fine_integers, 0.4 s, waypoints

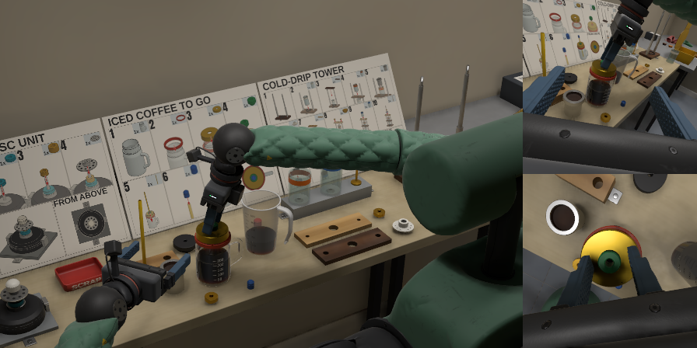R 850 18 948, 19 17 -97, 65 -76 0, 42. L 711 203 1012, 60 -80 -7, -80 -60 0, 100. Base. Camera -573 736 1979, 75 -44 -50, -51 -86 1
84956,1780,94768,-28417,-10508,-3680,4154,71054,20271,101226,17279,-8616,16142,10046,0,0,0

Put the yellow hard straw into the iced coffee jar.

86106,4266,97989,-28577,-10164,-3678,4154,71043,20224,101235,17279,-8614,16141,10046,6,7,7
